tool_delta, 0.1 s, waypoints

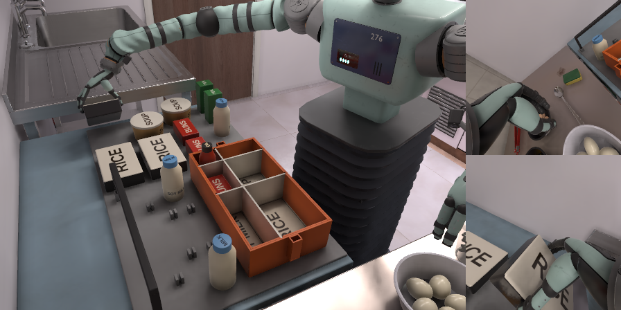R -397 525 970, 16 90 -41, -91 -3 -41, 81, tips 12 -18 99, 18 95 100, 4 94 102. L 318 398 365, 0 100 0, 71 0 71, 19, tips 13 -23 105, 18 -55 105, 3 -56 105. Base. Camera 649, 0 59 81, 100 0 0

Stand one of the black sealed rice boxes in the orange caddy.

R527501447500500500500t501525506i500478506m500488502 L499500500500500500501t500500500i500500500m500500500 B500500500
